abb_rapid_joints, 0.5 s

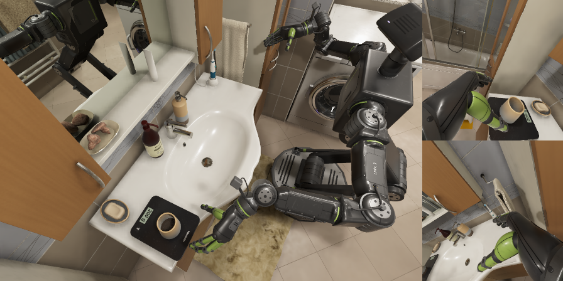R joints 53 44 -21 133 -122 79 -71, 456 -101 276, 26 88 -40, 94 -32 -10, 96, tips 15 -12 123, 21 106 124, 4 106 125, -13 107 122, -28 104 102. L joints 94 101 -89 89 -142 53 -54, 421 756 182, 79 19 -59, 22 -97 -2, 96, tips 15 13 123, 21 -106 124, 4 -106 125, -12 -107 122, -27 -101 104. Torso joints 304. Camera 306 884 884, 26 -50 -83, -90 -44 -2
T_ROB_R: MoveAbsJ [52.6,44.2,-21.3,133.3,-122.4,78.6,-71.3], vmax, fine, tool0;
T_ROB_R: g_MoveTo 96.0;
T_ROB_R: Set_thumb [14.9,-12.0,123.1];
T_ROB_R: Set_index [21.1,105.6,124.2];
T_ROB_R: Set_middle [3.9,106.3,125.3];
T_ROB_R: Set_ring [-12.6,106.7,121.6];
T_ROB_R: Set_little [-28.2,104.3,102.2];
T_ROB_L: MoveAbsJ [94.2,100.7,-89.4,89.0,-142.0,53.3,-54.1], vmax, fine, tool0;
T_ROB_L: g_MoveTo 96.0;
T_ROB_L: Set_thumb [15.0,12.6,122.8];
T_ROB_L: Set_index [21.1,-105.6,124.2];
T_ROB_L: Set_middle [4.0,-106.1,125.4];
T_ROB_L: Set_ring [-12.4,-107.2,122.0];
T_ROB_L: Set_little [-27.3,-101.1,103.9];
Set_torso [304.5];

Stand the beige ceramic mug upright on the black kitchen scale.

T_ROB_L: MoveAbsJ [94.1,100.5,-89.3,89.0,-142.0,53.5,-54.1], vmax, fine, tool0;
T_ROB_L: Set_thumb [15.0,12.8,123.3];
T_ROB_L: Set_index [21.0,-105.7,124.7];
T_ROB_L: Set_middle [4.0,-106.4,125.8];
T_ROB_L: Set_ring [-12.3,-107.2,122.0];
T_ROB_L: Set_little [-28.1,-103.6,102.4];
